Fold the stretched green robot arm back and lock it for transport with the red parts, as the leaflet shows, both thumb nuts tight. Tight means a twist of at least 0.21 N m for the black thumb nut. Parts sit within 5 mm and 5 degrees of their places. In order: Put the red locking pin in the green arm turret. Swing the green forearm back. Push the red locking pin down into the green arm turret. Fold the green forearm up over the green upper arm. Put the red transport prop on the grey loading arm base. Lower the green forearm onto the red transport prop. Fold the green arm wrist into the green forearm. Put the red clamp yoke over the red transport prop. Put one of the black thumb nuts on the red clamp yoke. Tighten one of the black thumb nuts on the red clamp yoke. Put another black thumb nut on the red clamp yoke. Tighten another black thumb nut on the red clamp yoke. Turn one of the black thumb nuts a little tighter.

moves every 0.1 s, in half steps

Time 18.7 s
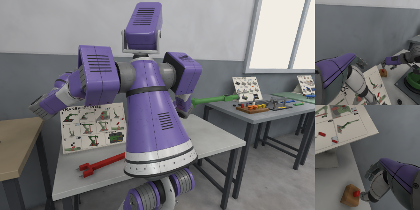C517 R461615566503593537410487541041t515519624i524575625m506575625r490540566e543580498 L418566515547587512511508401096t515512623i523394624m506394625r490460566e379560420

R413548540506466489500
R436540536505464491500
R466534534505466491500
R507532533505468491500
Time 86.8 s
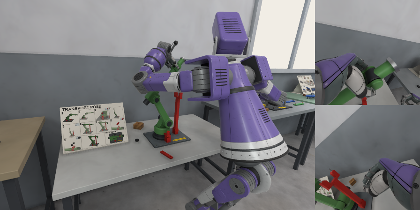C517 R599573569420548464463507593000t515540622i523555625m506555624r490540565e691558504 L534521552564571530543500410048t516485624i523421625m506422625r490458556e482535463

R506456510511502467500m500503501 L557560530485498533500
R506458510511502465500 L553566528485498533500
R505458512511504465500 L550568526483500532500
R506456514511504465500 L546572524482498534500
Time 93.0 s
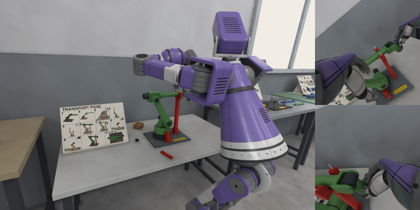C517 R569574569437572470469512594010t515535625i524558625m506560627r490540566e673513536 L539550515500600500543500410067t515494624i524413625m507412625r490459566e481512462

R481528492494500511500
R480526492494500511500m500499499 L498500499
R479520489494500511500t501502499
R482516491494500511500
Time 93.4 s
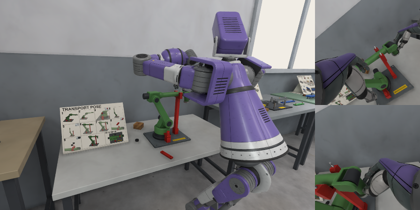C517 R565579567432566467467513594010t514534625i524559625m507558625r490540566e671517538 L539550515500600500543500410067t515494624i524413625m507412625r490459566e481512461

R484510492496500507500
Ri499498500
R492502494i499499500
Rt502506499i499497499m500498500r500500499
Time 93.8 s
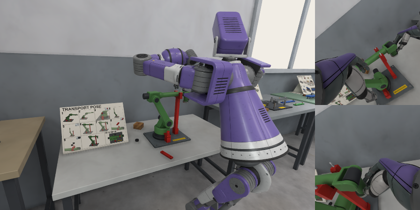C517 R564580567430563467468513594010t513534624i523560626m506558625r490540566e671518539 L539550515499600500543500410067t515494624i524413625m507412625r490459566e481512462

Rt503508498i500496498m500497499r500500497
hold
Rt503507498i500496499r500500497
Rr500501497 L496500498
L495500497
hold
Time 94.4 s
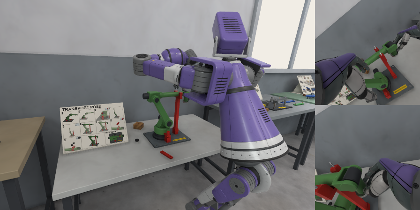C517 R564580567430563467467513594009t512534624i524559625m507558624r490541561e671518539 L538550515499600500543500410067t515494624i524413625m507412625r490459566e481512461

hold
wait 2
Re494498503
Re490488506 L497500501m500501500
R512496495t501503500i500498500m500499500 L479498505500502500500t500494500i500506500m500506500
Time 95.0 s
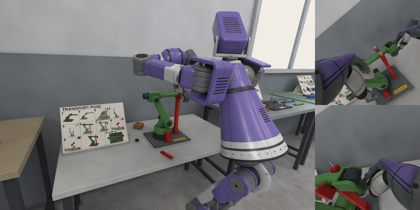C517 R564580567430563467468513594009t512534624i524559625m507558624r490541561e670517539 L538550515499600500543500410067t515494624i524413625m507413625r490459566e481512461

R542488497t500499500i500501500m500501500 L449494511498506499500t500489500i500511500m500511500
R569482498 L425488517498508499500t501488500i500505500m500505499r500500499
R578486489503498499500t500494501i500504500m500505501r500500501e559484448 L415488521498510499500t500499500m500501500r500501500
R571496472504492500500t501490500i500509500m500510501r500499503 L412488521500512500500t500498500i500503500m500503500
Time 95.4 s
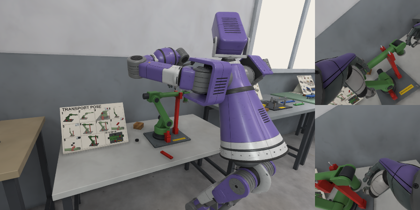C517 R575577566430563467467513593012t513533624i524561625m507559624r490541561e679513532 L525548518500600498538498408049t515484624i524420625m507420625r490460566e475515451

R550512452509484500500t502485500i500514500m500515501r500499504e580622420 L406488525500512500500t500490498i499507499m500507499r500500499
R528526438512478499500t501486500i500513500m500514500r500499504e573674414 L404492524498512499500t502473494i499515498m499514497r500500497
R507540422513468500500t501491500 L407488521500512500500t500497500i500502500m500502500r500499500
R497546424519464499500 L405488518501512498500t499509502i501496501m500496501r500500501
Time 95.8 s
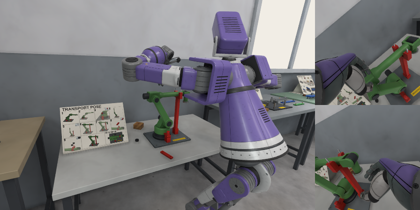C517 R582581556434565463457507590040t514519624i524575625m507574625r490540565e691535518 L508546523501600498531497405023t516468622i523430624m506430623r490460564e472517441

R485550429521464500500e497514501 L400496513503512495500t499515503r500500502
R484552433521464500500e496538495 L398498509506512492500
R482548436519466499500 L402500501509512491500
R475544435519464499500 L404500497512512490500t500501500
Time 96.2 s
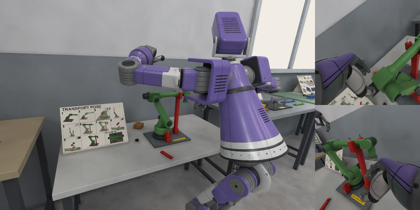C517 R580593540446573457433494574044t515517624i524576625m507576625r490540566e690542517 L486545526506600501521500402043t515482624i524424626m506424625r490460566e470520432

R467542438519464499500 L407514496512512490500e495516461
R462536444521466500500 L415526498511512492500
R457534444521466500500 L423542500509512496500
R455532444519466499500 L434556501510512498500
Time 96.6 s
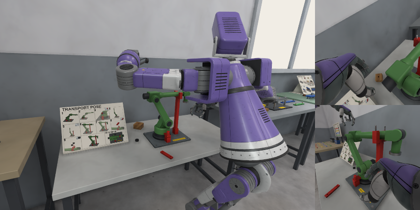C517 R573601527458579456417485553044t515517624i524576625m507576625r490540566e684558515 L468549525512599507512506401044t515483624i524424626m506424625r490460566e469524427

R454532446519464499500 L443570501511512501500
R455532449519464499500 L449580502511512501500
R451536447519466499500 L456586502510512503500
R449536451519466499500 L463588501507510504500
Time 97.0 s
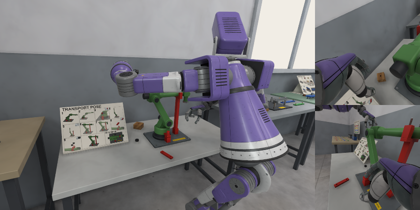C517 R563608516470586458406481528044t515517624i524576625m507576625r490540566e673571516 L457565526513598513504513401044t515483624i524424626m506424625r490460566e469532426

R447538450521466500500 L476590499504510505500
R446540453521466500500 L488590498502512505500e505530503
R442542451521464500500 L505594496500512504500e506530501
R443542454519464499500 L514596494497512505500e508532502
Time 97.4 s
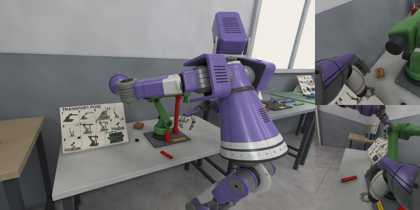C517 R552617506481591464402479501044t515517624i524576625m507576625r490540566e658581517 L454584526511598514495515401044t515483624i524424626m506424625r490460566e471539426

R443540454521466500500 L522596493497512505500
R444542452521466500500 L522596493495512506500
R444542452521466500500 L522594493495512506500
R444540452519466499500 L522594493496512507500
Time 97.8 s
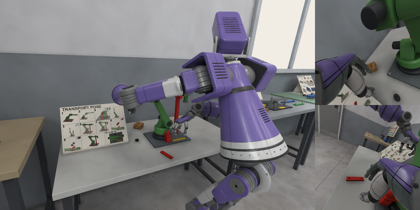C517 R541626497489596474405482474044t515517624i524576625m507576625r490540566e642587517 L458604524508599510486511402044t515483624i524424626m506424625r490460566e473547428

R444540452519466499500 L521598491497512505500
R444542452521466500500 L520596492495512504500
R446542453520466501500 L520594492495510506500e518534521
R446540453518466500500 L522594493495510506500e519534524
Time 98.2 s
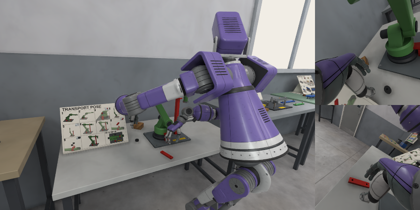C517 R529635487495599486415488449044t515517624i524576625m507576625r490540566e624589515 L462624522505600507477507403044t515483624i524424626m506424625r490460566e477555431

R444542452519466499500 L522594493496512507500e523538526
R449540455519468499500 L519588494497512505500
R469522473513480500500 L511552497
R490506493
